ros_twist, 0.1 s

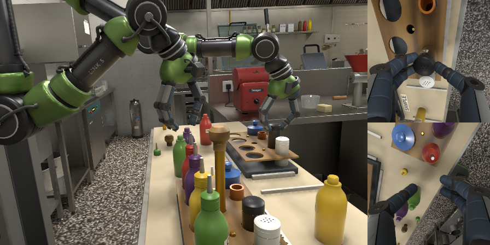R 418 -219 1106, 0 0 -100, -88 -48 0, 38, tips 0 -28 145, 12 27 147, -12 26 146. L 716 -64 1034, -14 2 -99, 98 -12 -14, 24, tips 0 15 142, 12 -25 147, -12 -26 147. Base. Camera 367 -790 1238, 9 97 -23, 99 -11 -5

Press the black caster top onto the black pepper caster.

right_twist: {linear: {x: 0.000, y: 0.000, z: 0.000}, angular: {x: 0.00, y: 0.00, z: 0.00}}
right_gripper: {position: 0.038}
right_thumb: {thumb_x: 0.000, thumb_y: 0.000, thumb_z: 0.000}
right_index: {index_x: 0.000, index_y: 0.000, index_z: 0.000}
right_middle: {middle_x: 0.000, middle_y: 0.000, middle_z: 0.000}
left_twist: {linear: {x: 0.000, y: 0.000, z: 0.000}, angular: {x: 0.00, y: 0.00, z: 0.00}}
left_gripper: {position: 0.009}
left_thumb: {thumb_x: 0.000, thumb_y: -0.011, thumb_z: -0.011}
left_index: {index_x: 0.000, index_y: -0.001, index_z: 0.010}
left_middle: {middle_x: 0.000, middle_y: 0.000, middle_z: 0.000}
cmd_vel: {linear: {x: 0.000, y: 0.000}, angular: {z: 0.00}}
